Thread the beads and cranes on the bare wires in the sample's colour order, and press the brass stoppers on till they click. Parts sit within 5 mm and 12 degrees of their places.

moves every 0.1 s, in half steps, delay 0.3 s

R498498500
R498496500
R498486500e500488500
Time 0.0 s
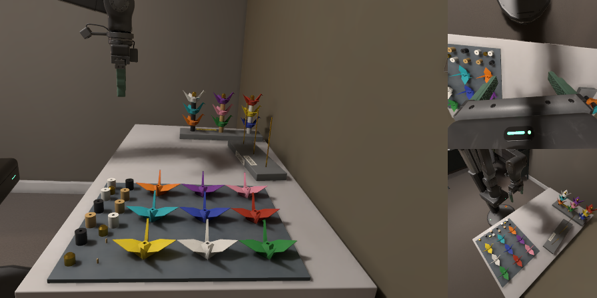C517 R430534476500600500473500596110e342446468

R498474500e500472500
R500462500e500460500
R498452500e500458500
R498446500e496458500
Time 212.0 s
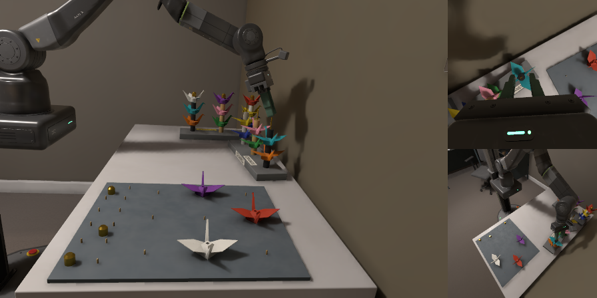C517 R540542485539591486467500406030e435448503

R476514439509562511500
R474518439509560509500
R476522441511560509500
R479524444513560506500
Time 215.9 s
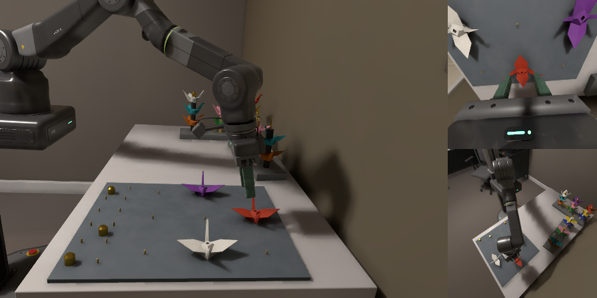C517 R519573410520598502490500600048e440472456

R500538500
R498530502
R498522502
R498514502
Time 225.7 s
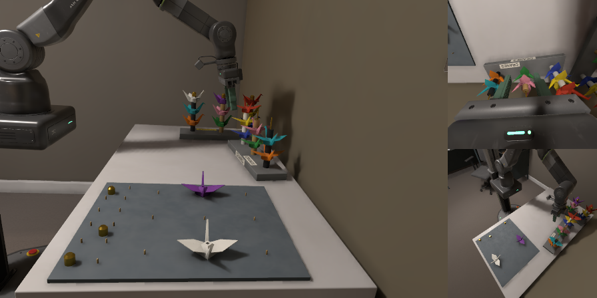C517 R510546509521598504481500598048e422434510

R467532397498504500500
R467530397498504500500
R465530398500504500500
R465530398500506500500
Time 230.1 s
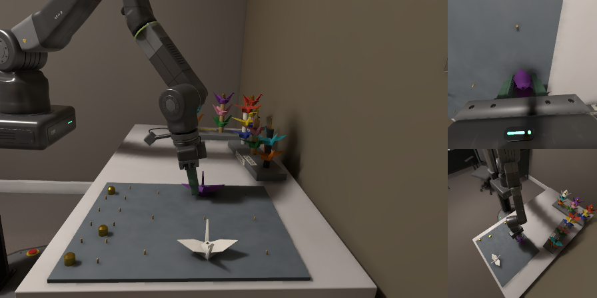C517 R488588438520598502490500600037e434453467

R498488500
R498472502
R502450512
R509434525
R522426546498498500500
R533426566498496500500
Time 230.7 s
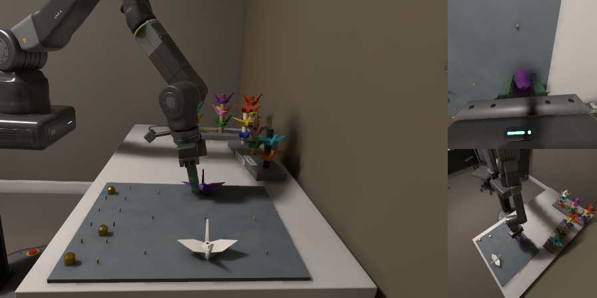C517 R488585438521598502490500600036e433451468

R539432580500496500500
R543440585500496498500
R544446587500496500500
R544448589500494500500
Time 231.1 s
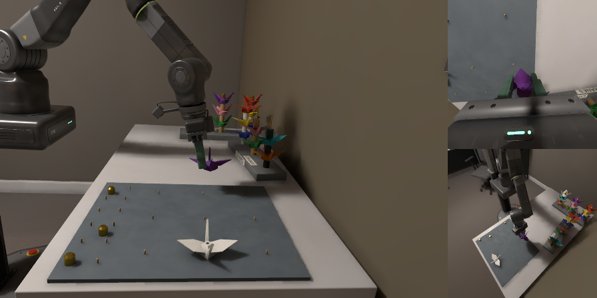C517 R492571447520598502489500599036e428442476

R544448589502494500500
R542448589502496500500
R544448587500496500500
R544448587500494500500
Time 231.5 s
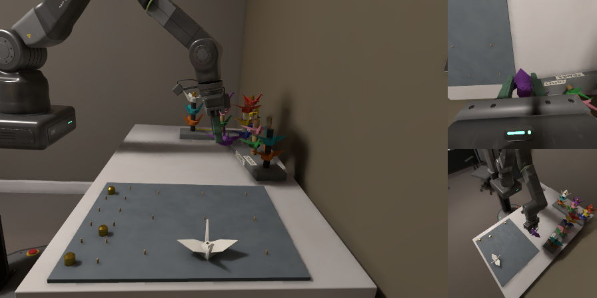C517 R502559466520598502486501599036e426437488

R544448587500494498500
R544450589500496498500
R544456591502496500500
R544464591502494500500
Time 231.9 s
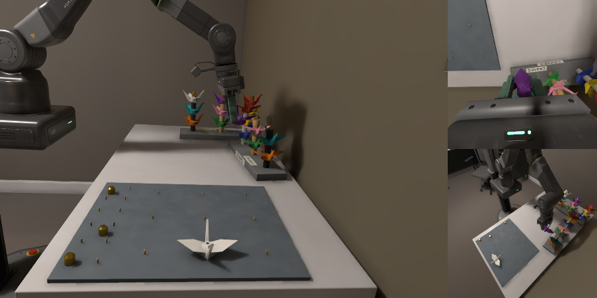C517 R512548485520598503482500598036e425436498

R541476581
R535492570500496500500
R525504549
R514510530
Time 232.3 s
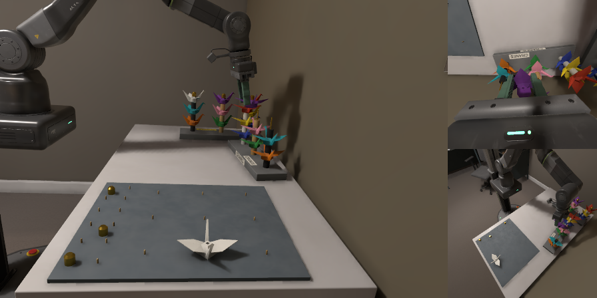C517 R521538504520598504479500598036e427439507

R506510513
R501510506
hold
hold
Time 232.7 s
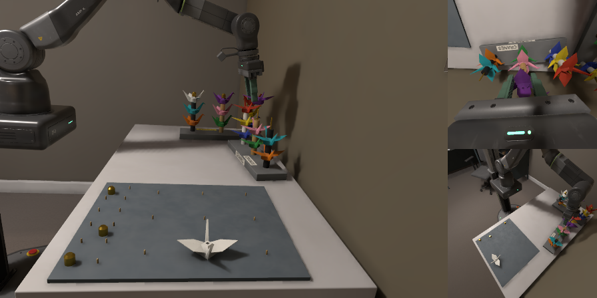C517 R528538516520598504477500597036e430444513

hold
hold
hold
R498498498
R498500496
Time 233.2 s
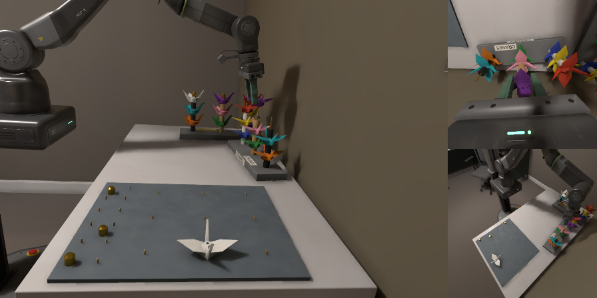C517 R528540517520598505477500597036e431445513

hold
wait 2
R500502498
R502506498
R502510498
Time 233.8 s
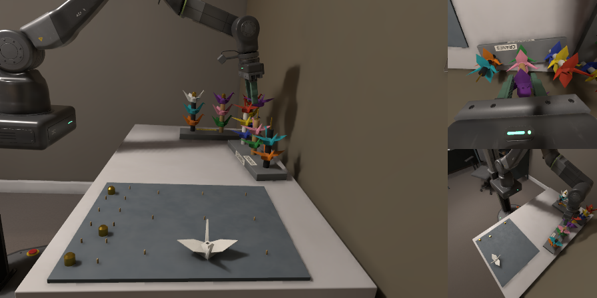C517 R528540516520598505477500597036e431445513

R500512500
R498512500
R496514501
R496522499
